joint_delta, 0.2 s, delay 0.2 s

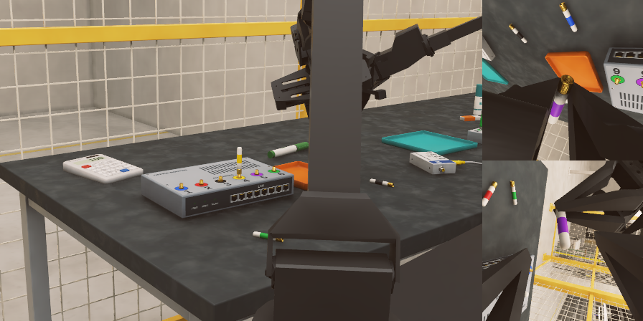R joints 28 37 80 83 68 -42, 457 -42 175, -18 94 -27, -37 19 91, 48. L joints 48 23 86 17 31 -2, 428 12 163, 32 -58 -75, 67 70 -25, 8. Camera -217 846 376, 69 -68 -26, -70 -71 2

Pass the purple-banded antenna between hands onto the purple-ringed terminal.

R529515500548469484476 L500500500500500500492
